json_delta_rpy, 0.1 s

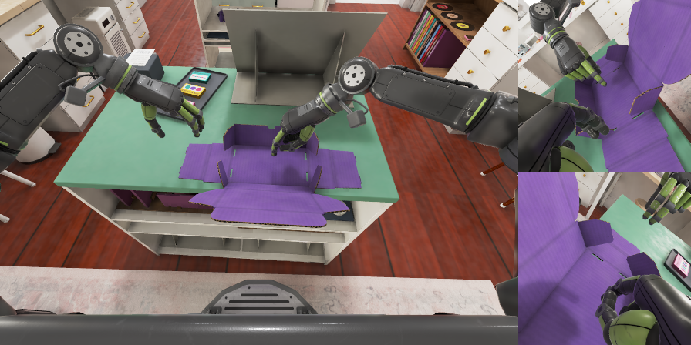R 477 -88 781, -7 1 -100, 4 100 1, 0, tips 32 78 94, 24 97 125, 5 40 64, -10 38 59, -22 37 54. L 483 195 843, -1 -9 -100, -2 100 -9, 74, tips 15 -3 125, 23 -90 125, 7 -95 125, -10 -40 66, -22 -39 59. Base. Head 0 55. Camera 96 2 1227, 57 0 -82, 0 -100 0

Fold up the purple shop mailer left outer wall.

{"right": {"position": {"x": -2.2, "y": -16.0, "z": 13.7}, "rotation": {"roll": 0.6, "pitch": -1.2, "yaw": -0.9}, "index": {"index_x": 0.6, "index_y": 2.0, "index_z": -0.6}}, "left": {"position": {"x": -0.9, "y": -0.7, "z": 0.3}, "rotation": {"roll": -0.1, "pitch": -0.2, "yaw": 0.0}, "grip": 0.53, "thumb": {"thumb_x": 0.0, "thumb_y": -4.0, "thumb_z": 0.1}, "index": {"index_x": 0.0, "index_y": 3.1, "index_z": 0.1}, "middle": {"middle_x": 0.0, "middle_y": 2.9, "middle_z": 0.2}}}
